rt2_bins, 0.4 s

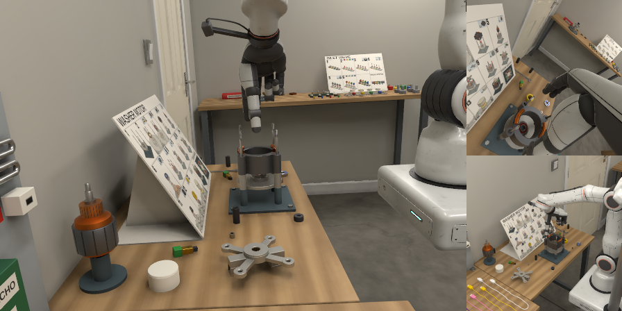R 488 -103 1014, 1 0 -100, 1 -100 0, 134, tips 21 -10 177, 34 143 178, 9 146 178, -14 57 94, -30 55 85. Base. Camera 528 767 1165, 2 -96 -27, -100 0 -6

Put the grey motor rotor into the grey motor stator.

0 162 170 141 125 128 158 74 128 139 128 128 116 128 128 115 128 128 128 128 128 128 128 128 128 128
